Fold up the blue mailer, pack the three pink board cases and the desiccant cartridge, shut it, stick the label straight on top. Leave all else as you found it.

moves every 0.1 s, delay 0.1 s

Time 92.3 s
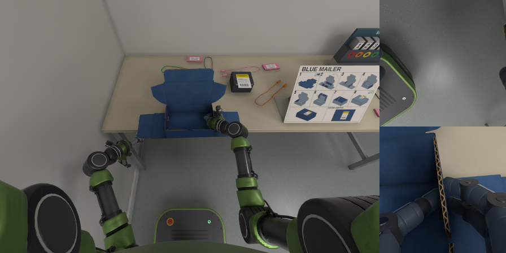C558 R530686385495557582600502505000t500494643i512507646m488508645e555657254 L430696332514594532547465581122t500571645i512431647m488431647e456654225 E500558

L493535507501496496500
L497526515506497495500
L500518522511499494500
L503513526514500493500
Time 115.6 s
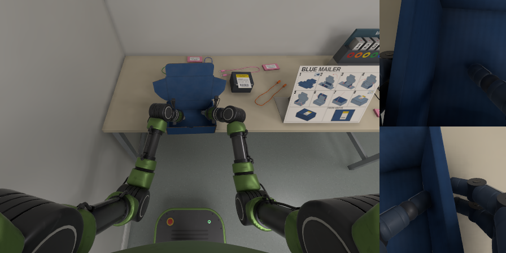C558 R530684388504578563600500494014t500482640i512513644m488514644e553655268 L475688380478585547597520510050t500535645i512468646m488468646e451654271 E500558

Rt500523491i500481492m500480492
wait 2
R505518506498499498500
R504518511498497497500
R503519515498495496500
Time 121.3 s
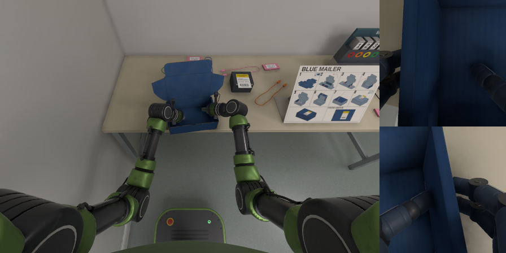C558 R529684393497577564600499505014t500484640i512515645m488516645e553653274 L474688380478585547598520510059t500539645i512462646m488462646e450654270 E500558

hold
hold
R500500500
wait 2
Lt500508501
hold
R500505500499500499500 Lt500508502
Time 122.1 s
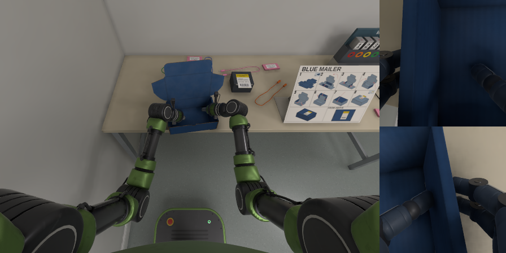C558 R529684393497577563600499505014t500484641i512515645m488516645e553653273 L474688380478586547598520510059t500539645i512462646m488462646e450654269 E500558

R501515501498501498500
R501520501498501497500
R501520501498501497500
R501520501498501496500
R501520501497501496500
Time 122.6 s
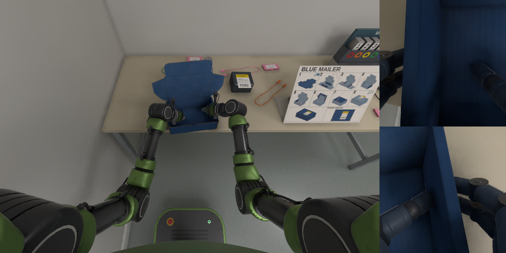C558 R530685394499577564600497505014t500485640i512515645m488516645e553653275 L474688381478585547597520511061t500540646i512462646m488462646e451654271 E500558

Lt500506500
R502519501497500500500
R502519501497500503500
R503519501497500505500 Lt500506500
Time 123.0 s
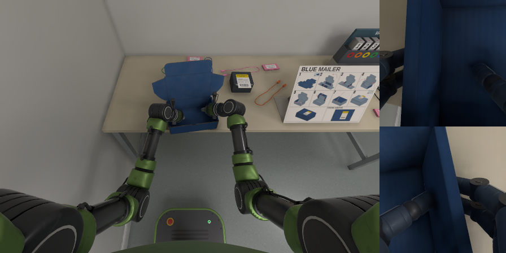C558 R529685395501577564600495504013t500485640i512516645m488517645e553653275 L474688381478585547597520511060t500540646i512462646m488462646e451654271 E500558

hold
R502519501497500503500
hold
Lt500505500
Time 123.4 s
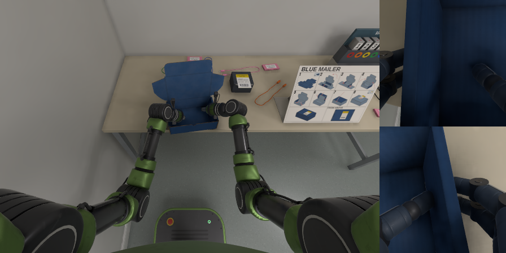C558 R530685394498577563600500504014t500485640i512515645m488516645e554653275 L474688381478585547597520511061t500540646i512462646m488462646e451654271 E500558

hold
hold
R501502502500500500500
hold
hold
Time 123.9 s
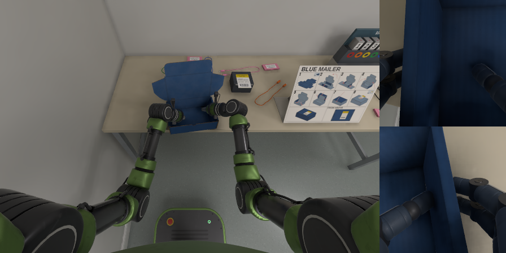C558 R529684394497577563600500505014t500485640i512515645m488516645e553653275 L474688380478585547597520511060t500539645i512462646m488462646e450654270 E500558

Lt500505501
R500503502
hold
R500500500 Lt500506501
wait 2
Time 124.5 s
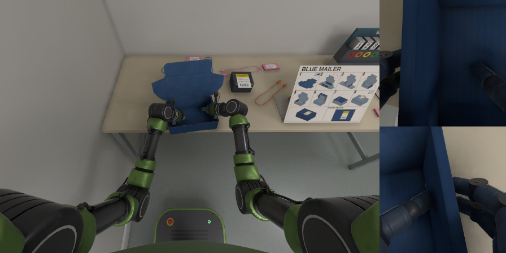C558 R529684394497577563600500505014t500484640i512515645m488516645e553653274 L474688380478585547598520511059t500539645i512462646m488462646e450654270 E500558

hold
R500500500
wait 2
Lt500507502
R500502500
R500511500499500498500
R501519500498501497500
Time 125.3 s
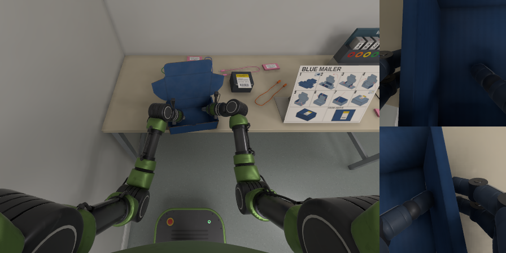C558 R529684393497577563600500505014t500485640i512515645m488516645e553653274 L474688380478586547598519510059t500539646i512462646m488462646e450654269 E500558

R501520500498501496500
R501520500498501496500
R501519500497500495500 Lt500506500
R501519500497500496500
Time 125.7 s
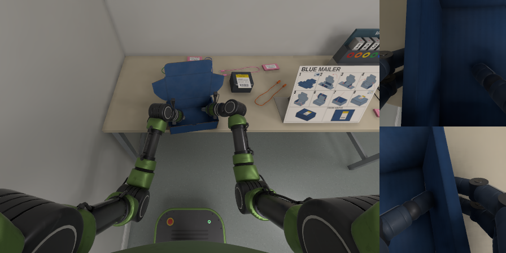C558 R530685395500577564600496504013t500485640i512515645m488516645e553653275 L474688381478585547597519511061t500540646i512462646m488462646e451654271 E500558

R502519500497500498500
R502519500497500502500
R502519500497500504500 Lt500505500
R502519500497500505500
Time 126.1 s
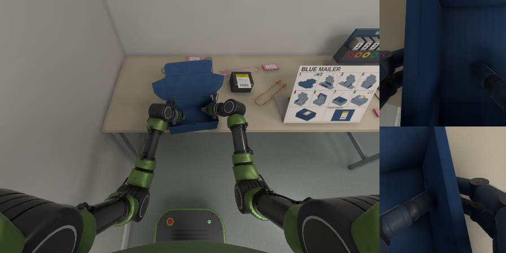C558 R529685395500577564600497504013t500485640i512515645m488516645e553652276 L474688381478585547597519511061t500540646i512462646m488462646e451654271 E500558

hold
hold
hold
hold
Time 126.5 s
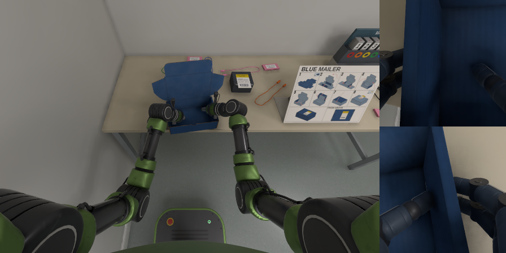C558 R529685395497577564600499505013t500485640i512515645m488516645e553652275 L474688381477585547597520511060t500540645i512462646m488462646e451654271 E500558

R500502502500500500500 Lt500504500
hold
Lt500504501
hold
hold
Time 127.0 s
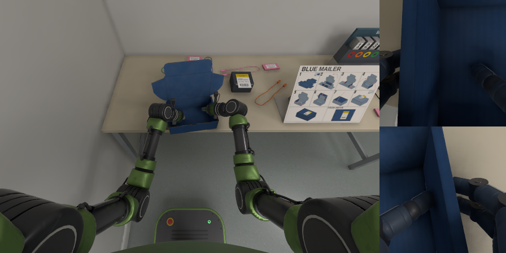C558 R529684394497577564600499505013t500485640i512515645m488516645e553653274 L474688380478585547597520511059t500539645i512462646m488462646e450654270 E500558

R500500500
hold
Lt500506501
hold
R500500500
hold
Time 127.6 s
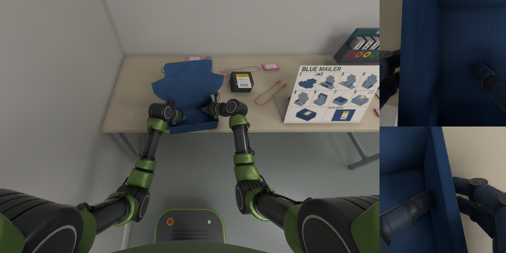C558 R529684394497577563600499505013t500485640i512514645m488516645e553653274 L474688380478586547598519510059t500538645i512462646m488462646e450654269 E500558

hold
hold
R500510499499500499500 Lt500507501
R500518499498501498500t500513495i500483493m500482493
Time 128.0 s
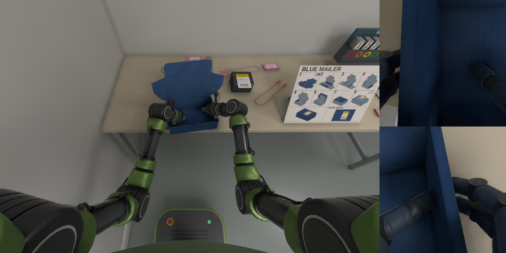C558 R529684394497577563600499505011t500486640i512514645m488516645e553653274 L474688380478586547598519510059t500538645i512462646m488462646e450654269 E500558

R500520499497501497500t500511496i500485494m500484493
R500520499497501496500t500514495i500483493m500481493
R500519499497500495500t500517493i500480491m500479491 Lt500506501
Rt500518492m500478490
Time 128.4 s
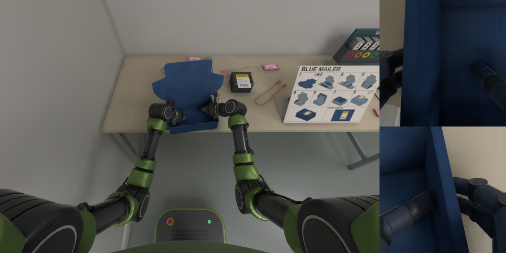C558 R530685395500577564600497504011t500486640i512514645m488516645e553652275 L474688381478585547597520511060t500540646i512462646m488462646e451654271 E500558

R501519499497500498500
R501519499497500502500
R502518499497500504500i500479491
R502518499497500505500 Lt500505501
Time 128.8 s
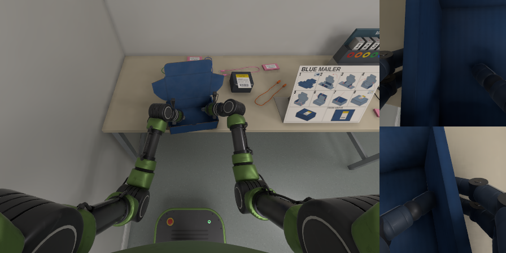C558 R530685395501577564600496504011t500487639i512514645m488516645e553652275 L474688381478585547597520511060t500540646i512462646m488462646e450654271 E500558

R501518499497500504500
hold
hold
Lt500505500
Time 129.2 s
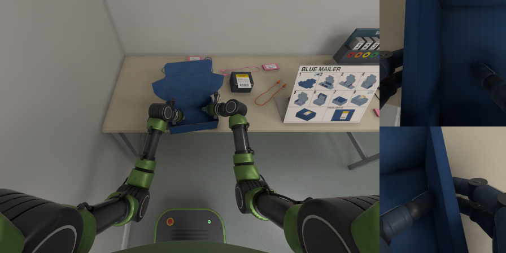C558 R530685395498577564600500504011t500486639i512514645m488516645e553652275 L474688381478585547597519511060t500539646i512462646m488462646e450654271 E500558

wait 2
R500509499498498499500
R499501500499495498500t500516494i500481492m500480492
R498499501499493496500t500512496i500484493m500482493
R497499503499492496500t500509498i500489496m500488496
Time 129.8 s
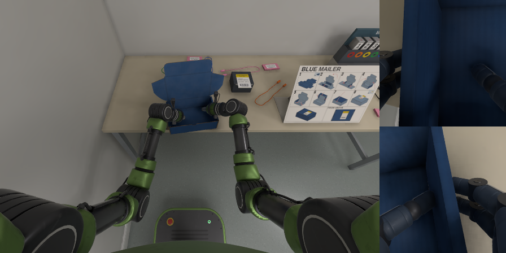C558 R529684394497578563600498507012t500486640i512514645m488515645e553652275 L474688380478585547597520511059t500539645i512462646m488462646e450654270 E500558

R497500504499492496500t500503499i500496499m500496499
R496501505499493496500t500501499i500499500m500501500
R496505508499495497500
R496509512t500501499i500498499m500499499
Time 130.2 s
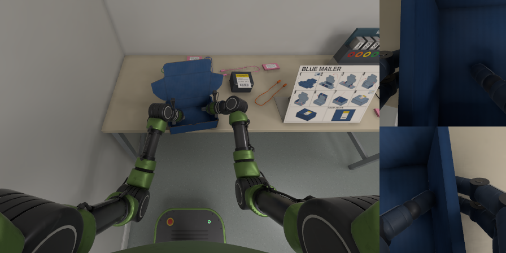C558 R529684395496578562599494514015t500485640i512517646m488517646e553651278 L474688380478585547597520511059t500538645i512462646m488462646e450654269 E500558

R496512515500498499500
R496513516i500496499
R497510512i500495498m500497499 Lt500507501
Rt500495504i500497499m500498500
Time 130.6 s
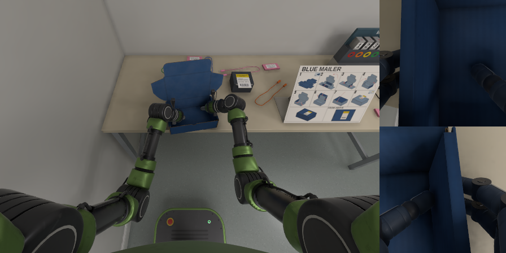C558 R528688399495578562598493516017t500484640i512518646m488518646e553649282 L474688380478585547597520511059t500539645i512462646m488462646e450654269 E500558

R500504504500500501500t500507500i500488496m500489497
R501504502499500502500t500520492i500479492m500480492
R502503501t500526487i500477491m500478491
R503503501499500503500t500526487i500477491m500478491
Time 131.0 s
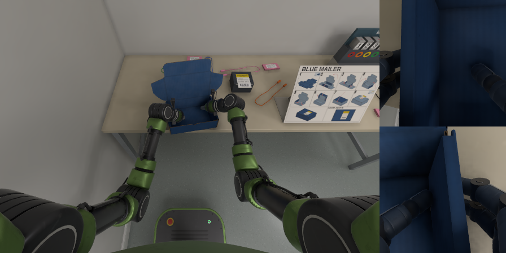C558 R528688400495578562599494516011t500486641i512515645m488514645e553649283 L474688380478585547597520511059t500539645i512462646m488462646e450654269 E500558

R502503500499500503500i500478491m500479491
R502503499499499504500t500517491i500479491m500480491
R502503499
R502504499499499503500i500481492 Lt500508501
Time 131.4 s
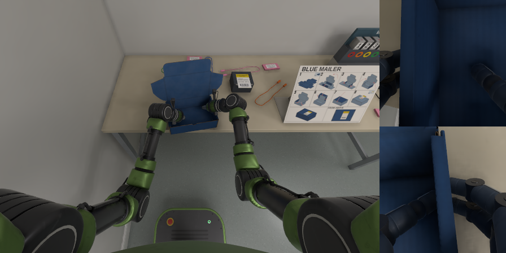C558 R529688401492578561599498516003t500491640i512511644m488511644e554649283 L474688380478585547597520511059t500539645i512462646m488462646e450654269 E500558

R502504500t500519490m500481492 Lt500507502
R502504500499500502500
hold
R501504500 Lt500507501
